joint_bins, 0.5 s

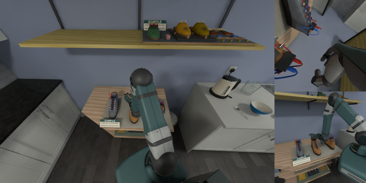R joints 6 44 131 -81 -77, 615 -88 256, 72 -67 -19, 69 71 14, 18, tips 17 24 107, 17 70 108, 6 43 74. Torso joints 743. Base. Head -25 44. Camera 15 138 900, 65 -31 -69, -43 -90 0

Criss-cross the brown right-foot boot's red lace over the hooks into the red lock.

138 70 140 213 177 47 128 128 128 128 128 128 128 128 128 128 128 128 128 128 128
